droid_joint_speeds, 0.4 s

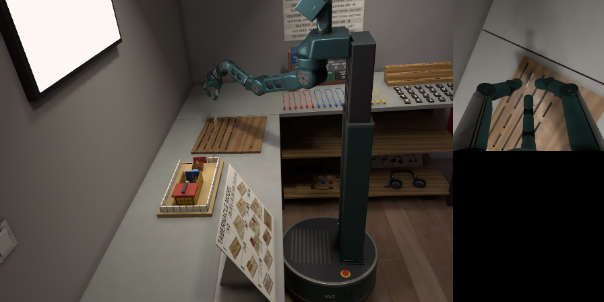R joints 41 65 46 25 -58 132, 646 -450 194, 25 -31 -92, -97 -1 -26, 27, tips 0 -22 152, 19 11 152, -19 11 152. Torso joints 608. Base. Camera 107 1624 992, 21 -85 -48, -98 -17 -11

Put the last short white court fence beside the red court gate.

[0.00, -0.02, -0.01, 0.01, 0.03, -0.01, 0.82, 0.000, 0.000, 0.000, 0.000, 0.000, 0.000, 0.000, 0.000, 0.000, -0.100, 0.000, 0.000, 0.000]
